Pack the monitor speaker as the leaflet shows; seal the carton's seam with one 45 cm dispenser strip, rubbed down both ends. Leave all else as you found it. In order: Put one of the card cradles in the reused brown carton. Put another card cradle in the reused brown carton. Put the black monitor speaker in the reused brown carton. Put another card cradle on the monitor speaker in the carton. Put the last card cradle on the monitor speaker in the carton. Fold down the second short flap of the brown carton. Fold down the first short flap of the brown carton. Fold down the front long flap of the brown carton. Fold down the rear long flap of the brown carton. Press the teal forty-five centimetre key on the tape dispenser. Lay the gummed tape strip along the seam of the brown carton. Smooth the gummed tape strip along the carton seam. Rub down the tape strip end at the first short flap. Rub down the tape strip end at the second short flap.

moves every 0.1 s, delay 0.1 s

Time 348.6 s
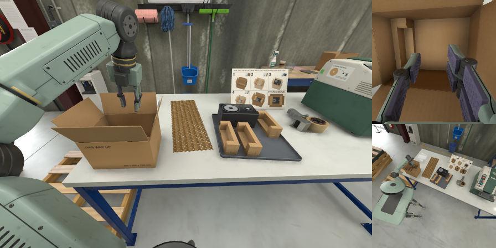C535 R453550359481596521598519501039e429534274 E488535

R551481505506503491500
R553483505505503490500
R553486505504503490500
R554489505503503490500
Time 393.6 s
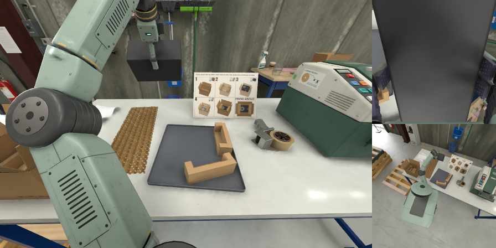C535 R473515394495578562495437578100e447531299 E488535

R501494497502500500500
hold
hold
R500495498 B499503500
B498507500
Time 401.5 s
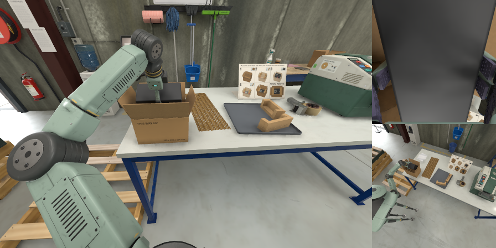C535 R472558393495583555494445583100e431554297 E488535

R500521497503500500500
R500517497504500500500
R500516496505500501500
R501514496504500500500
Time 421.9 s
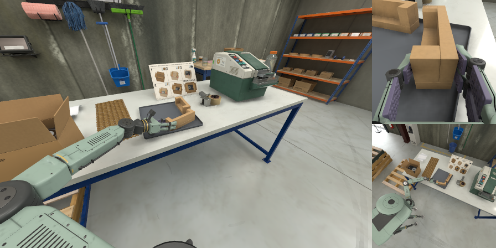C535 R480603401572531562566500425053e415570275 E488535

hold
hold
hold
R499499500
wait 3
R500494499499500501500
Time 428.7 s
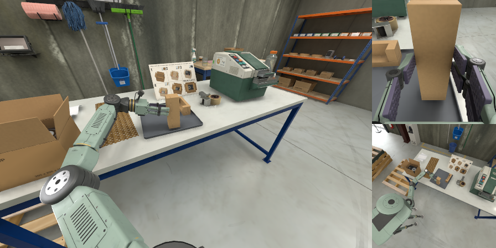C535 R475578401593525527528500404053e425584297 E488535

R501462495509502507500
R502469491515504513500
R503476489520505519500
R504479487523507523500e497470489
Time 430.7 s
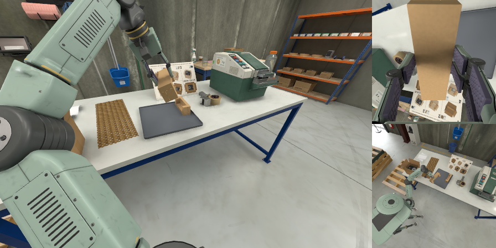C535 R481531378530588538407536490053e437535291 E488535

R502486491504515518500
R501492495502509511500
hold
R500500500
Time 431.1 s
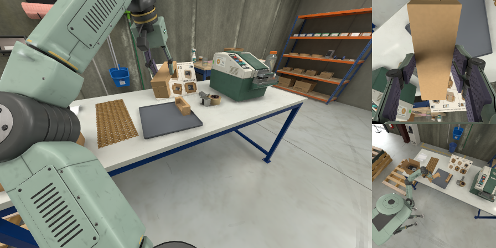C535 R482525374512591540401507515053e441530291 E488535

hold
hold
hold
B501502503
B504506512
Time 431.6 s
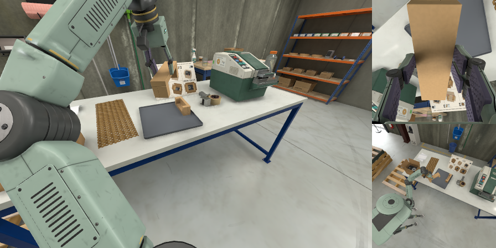C535 R482525374511591540401505516053e442530291 E488535

B508512525
B513519538
B517526551
B520532561
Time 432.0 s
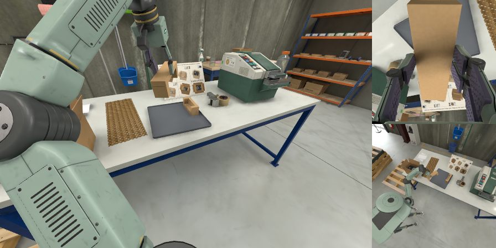C535 R482524374511591540401505516053e438530291 E488535

B522536570
B523538574
B524540578
B523540577
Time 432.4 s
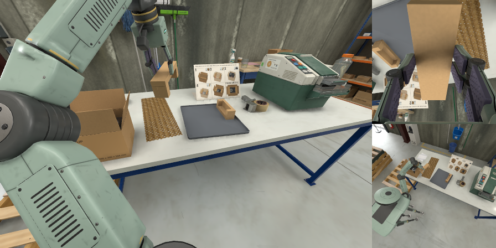C535 R482525374511591540401505516053e441530291 E488535

B523539575
B522537572
B521534566
B518529556
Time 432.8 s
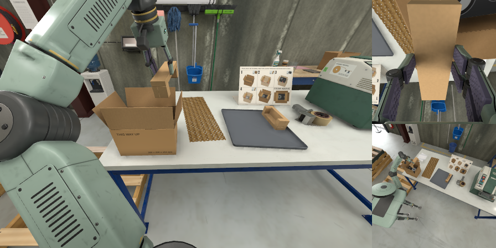C535 R482525374511591540401505516053e442530291 E488535

B514523545
B510516533
B506509520
hold
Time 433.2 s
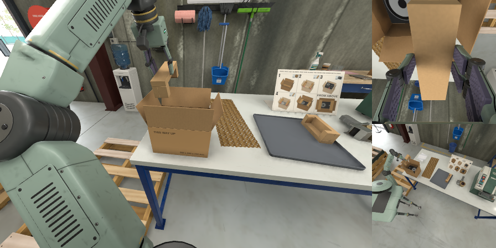C535 R482525374512591540401506516053e442530291 E488535

R502500500
hold
hold
hold
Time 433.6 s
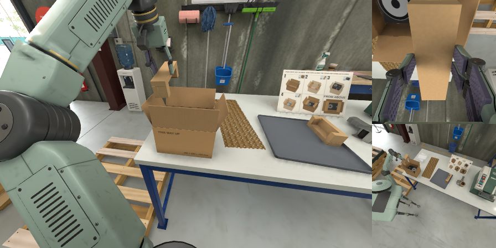C535 R482525374511591540401505516053e441530291 E488535

hold
hold
R500507500498500501500
R501516499496500502500
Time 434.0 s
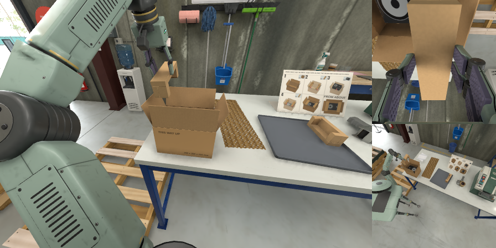C535 R482525374511591540401505516053e441530291 E488535

R502529499492499504500
R502537498490499505500
R502533498491500505500
R501524498494500503500
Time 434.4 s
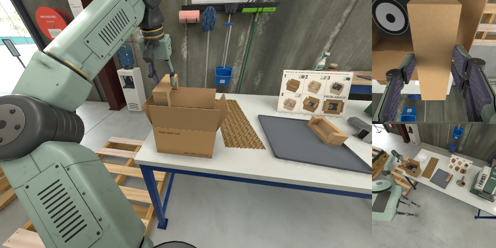C535 R482535373506595531401502514053e441532293 E488535

R501511499497500502500
hold
R500499500
hold
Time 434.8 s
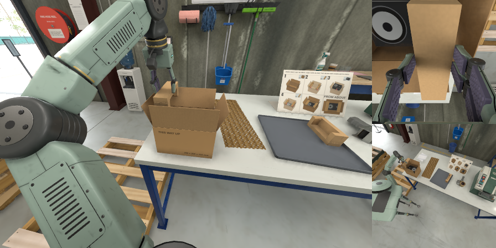C535 R483541373503597526401499515053e441534295 E488535

hold
R500500500
R500503499
R498508498
R496515497499500500500
R493523496
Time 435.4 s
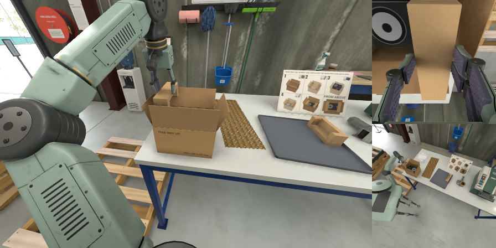C535 R482543373503596526401499515053e440535294 E488535

R493528496499500500500
R493528498
R496525499
R498523500
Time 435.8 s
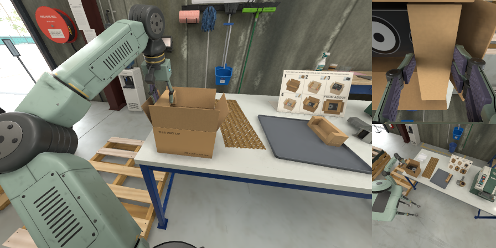C535 R480552371503597525401499515053e434540292 E488535

R499520500
R499519500
R499518500
R500517500
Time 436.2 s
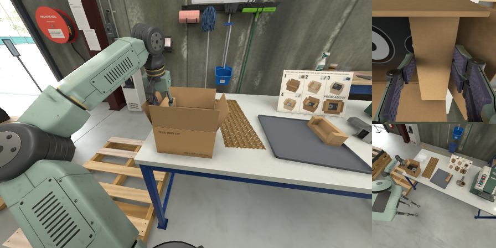C535 R479561371503597525401499515053e431545291 E488535

R500516500
R500514500
R500510500500500500510
hold
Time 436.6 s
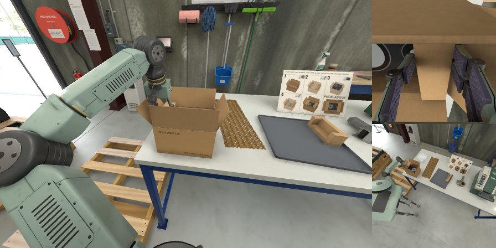C535 R479568371503597525401499514053e429548291 E488535

hold
hold
hold
hold
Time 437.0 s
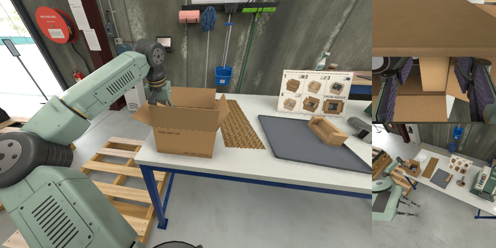C535 R479569371503597525401499515063e428549291 E488535

R500495500
R500490501499500500467
R501489502498500500500
R501494503497500501500
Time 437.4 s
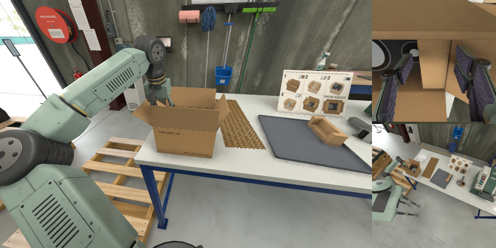C535 R479567372503597524401499514060e429548291 E488535

R501498504495500501500
R502501505494500500500
R502502506494500500500
R502503506494500501500
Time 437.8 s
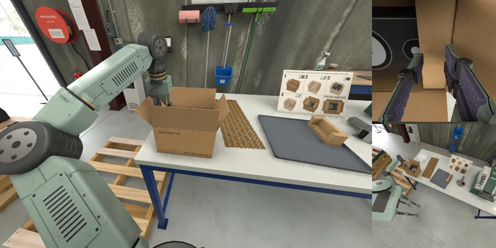C535 R480566373502598518401500515031e433546295 E488535

R502502506494500501500
R502502505494500501500
R501502505494500501500
R502502505495500501500
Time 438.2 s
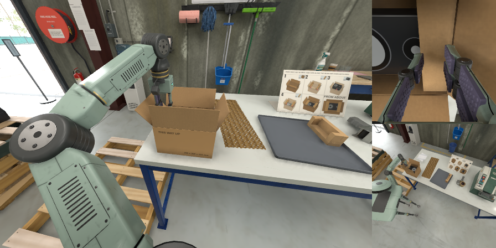C535 R480567376501600509401500515030e437545300 E488535

R502504505495500500500
R502506504496500500500
R500511503
R500513501
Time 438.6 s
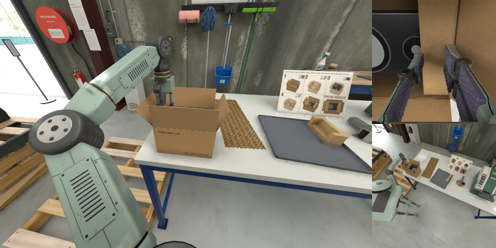C535 R481569377501600502401501515030e441545304 E488535

R500513500
R500511500
R500507500
hold
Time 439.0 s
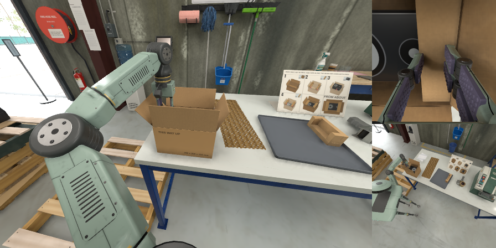C535 R481573378501600502401501515030e439548304 E488535

hold
R501498500
R504491499500500500540
R509477498501497500540
R514466496502493499540
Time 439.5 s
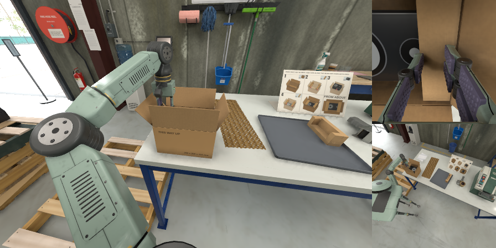C535 R481573377501600502401500515030e440547304 E488535

R523461493506484498536
R529464490510476497500
R535466488512471496500
R537467487512469494500e506479488
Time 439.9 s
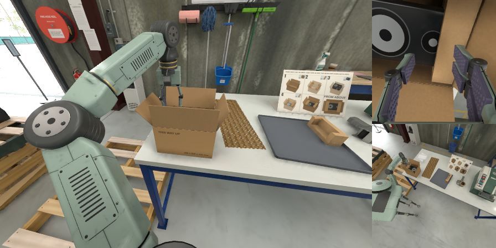C535 R490558375502599510400502494061e444538302 E488535

R539471486511470492500e506486493
R540474486511470491500e507492499
R543476485511470489500e508495503
R544478484512470488500e510497508
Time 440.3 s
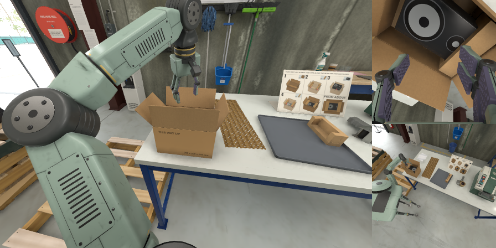C535 R504547370503597526410513459072e447531299 E488535

R545483484511471487500e512495507
R545487484511472486500e514497509
R547491483511472484500e517500514
R547494483511473483500e519500515
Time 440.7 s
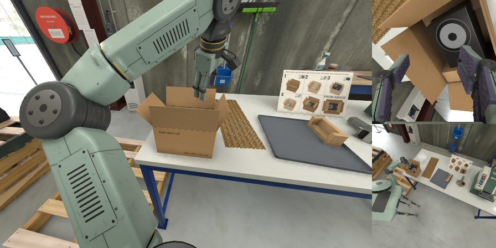C535 R524538363504589545443539428072e452529302 E488535

R548499483511473481500e521500516
R547504482511474480500e523499515
R547509482511475479500e526501517
R546512483511476478500e529501517
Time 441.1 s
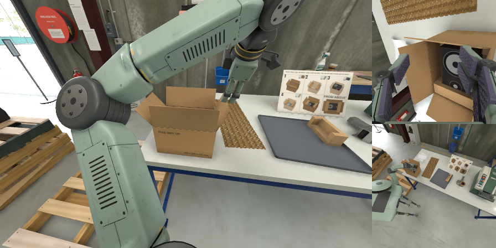C535 R544537356505580560485560422072e460529308 E488535

R545517484510477477500e532505520
R543520484510478476500e534507520
R542524485510479475500e534503515
R541526485511480474500e535500511
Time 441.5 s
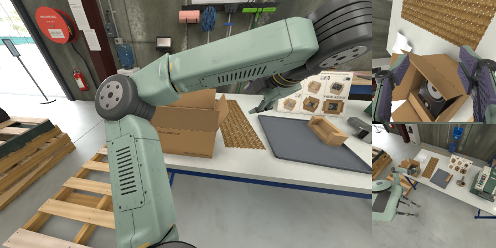C535 R562543349506567574530569434072e473531316 E488535

R538529485511482474500e540510517
R537532486510483473500e544516519
R535534488509484472500e543514514
R534536487510485471500e545511510
